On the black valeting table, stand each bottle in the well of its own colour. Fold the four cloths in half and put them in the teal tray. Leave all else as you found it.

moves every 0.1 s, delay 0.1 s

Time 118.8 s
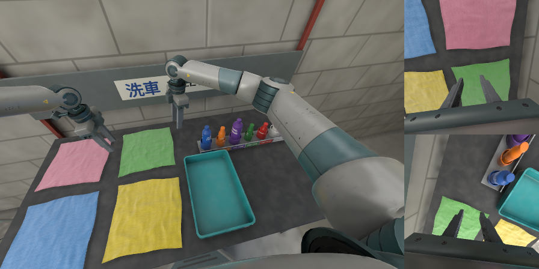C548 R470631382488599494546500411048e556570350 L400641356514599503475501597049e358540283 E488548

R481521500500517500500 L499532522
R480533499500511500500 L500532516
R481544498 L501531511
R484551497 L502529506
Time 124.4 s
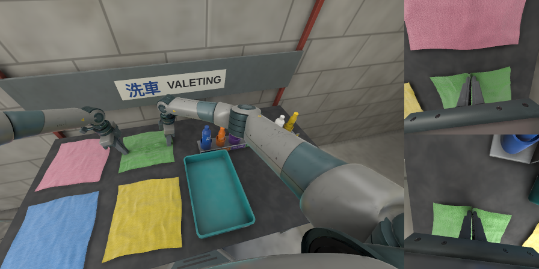C548 R455670381487599497526500403004e538589343 L401670367514599504474500597004e368560295 E488548

R501502499
L501502498
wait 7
L501503498
R501503499
hold
R501502499 L501502498
hold
hold
L501503498
hold
hold
L501502498
R501503499
hold
R501502499 L501503498
hold
hold
hold
L501502498
R501503499
hold
R501502499 L501503498
hold
hold
hold
L501502498
hold
R501503499
hold
R501502499 L501503498
hold
hold
hold
L501502498
hold
R501503499
L501503498
R501502499
hold
hold
R501499499500500501500 L501500498
R501496499 L501497498499500500500
R501492499500500501495 L501492498
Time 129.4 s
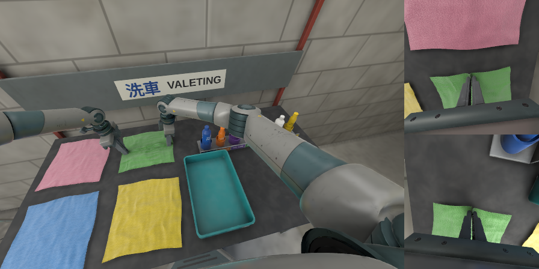C548 R455670381487599497526500403004e538589343 L401670367514599504474500597004e368560295 E488548

R501486499 L502486499499500500495
R502480499 L502480499
R502476498 L502475499
R502471498 L501472499
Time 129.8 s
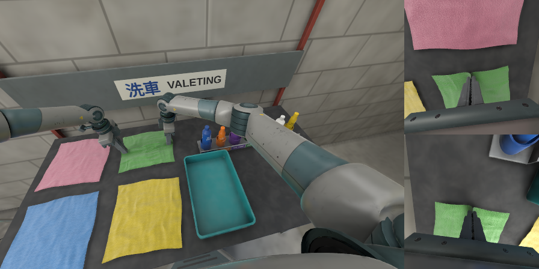C548 R456667381486599497526500403002e540588343 L401667366514599503474501597002e367558294 E488548

R501468499 L500468499
R501465499 L501465499
R501464499 L501463499
R502463499 L501462499
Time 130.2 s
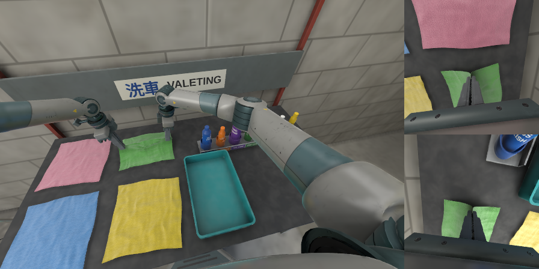C548 R456657381486599497526500403002e541583345 L401657367514599503474500597002e365553292 E488548

R502461499 L501462499
R502462499 L501462499e500480499
R502462499 L501462499
R501463499 L501463499
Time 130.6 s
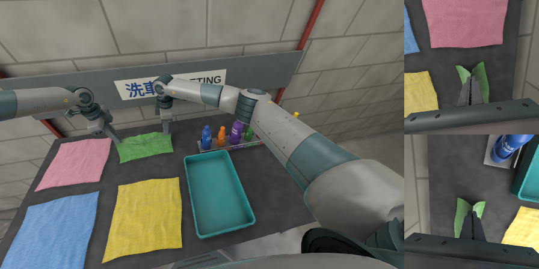C548 R456645381486599497526500403002e543576347 L401645367514599503474501597002e364546290 E488548

R501464499 L501464499
R501467499 L501467499
R502471499 L501470499
R502475499 L501475499
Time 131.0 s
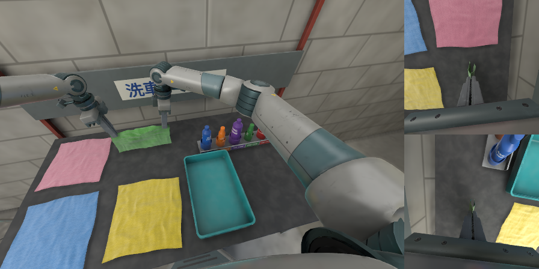C548 R456634381486599497526500403002e543570348 L401634367514599503474501597002e363540289 E488548

R502480498 L501479499
R502484499 L501484499
R501489499 L501488499
R501493499 L501493499
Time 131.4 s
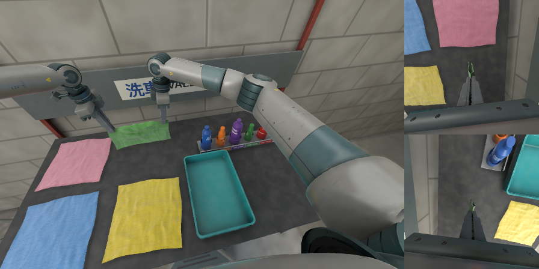C548 R456627381486599497526500403002e543566349 L401627367514599503474501597002e363536288 E488548

hold
hold
hold
hold
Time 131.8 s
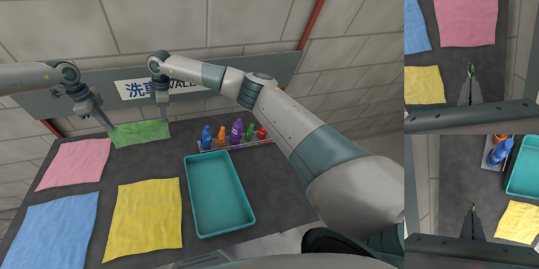C548 R456626381486599496526500403002e543566349 L401626367514599503474501597002e363536287 E488548

hold
hold
hold
hold
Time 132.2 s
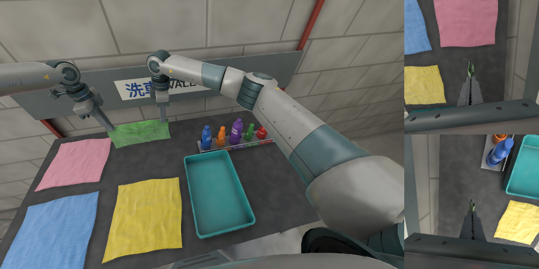C548 R456625381486599496526500403002e543566349 L401626367514599503474501597002e363536287 E488548

hold
hold
hold
R503499497 L503498497501500501500
R504498496 L504498495
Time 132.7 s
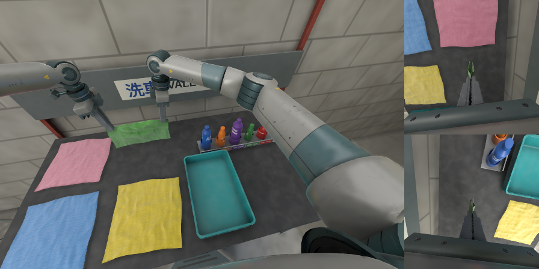C548 R456625381486599496526500403002e543566349 L401626367514599503474501597002e363536287 E488548

R507498493500499500500 L506497491
R509497491 L509496488
R511497487 L511496485500499500500
R513496485499498500500 L514496482500498500500e497493494
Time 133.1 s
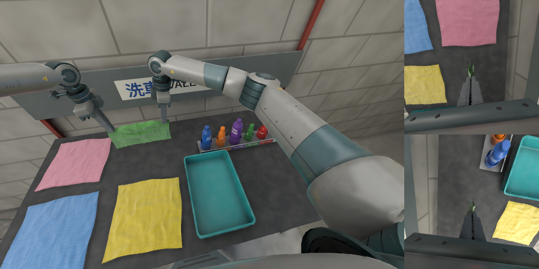C548 R457625379486599497526500404002e545566349 L403625365513599504474500597002e362535286 E488548

R515495482 L516495478500497500500
R517495480499497500500 L518495474500497500500
R520494476500497500500 L521494470500497500500
R522494474500496500500 L523494467500497500500
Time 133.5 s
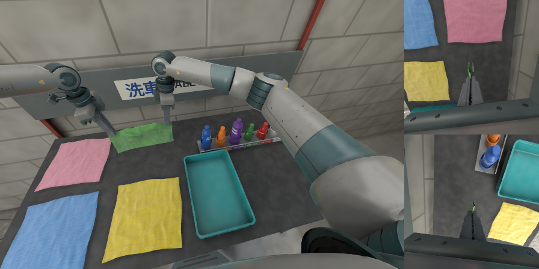C548 R462624373486599496529500404002e551566350 L408624357513599504472499596002e360532283 E488548

R524493471500496500500 L526494464500496500500
R527494469499496500500 L529493461500496500500
R529494468499495499500 L531494459499495500500e498488493
R531495467499495499500 L533495458499495500500
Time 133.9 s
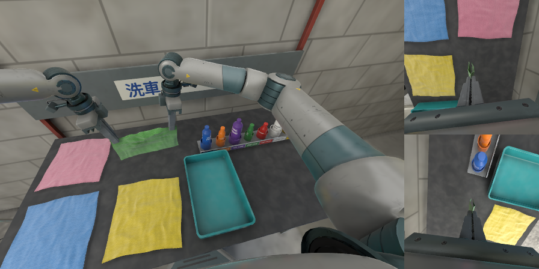C548 R469622365486599496533500406002e560567350 L416622346513599506467499595002e357529279 E488548

R532495468500495499500 L535495458499495500500
R533496468500495500500 L535497458499495500500
R533497469499494500500 L536497459500495500500
R533498470499494500500 L537498459500495500500
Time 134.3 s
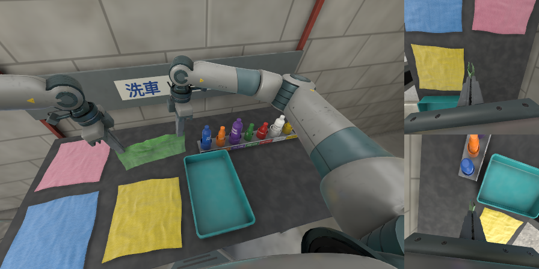C548 R479621355487599495538501407002e570567350 L427621333512599506462499593002e357526277 E488548

R534499472499494500500 L539499460500494500500e511492512
R535499474500493499500 L540500461499493500500e515491517
R535500478500492499500 L541500464499492500500e518491521
R535500483499490499500 L543499466499491500500e522491525
